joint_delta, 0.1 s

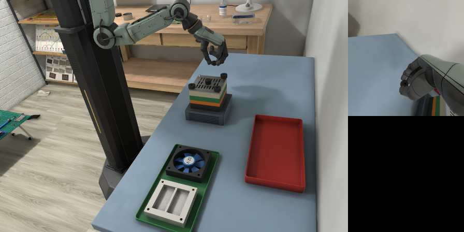R joints -19 -14 124 1 -74 -3, 444 154 116, 0 -1 -100, 93 38 0, 17, tips 20 37 148, 31 73 150, 8 74 150, -13 52 67. Torso joints 770. Camera 876 -818 623, -46 66 -60, 86 50 -12

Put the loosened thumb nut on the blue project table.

R462503423473575542485t500512496i500497499m500495498r500499500
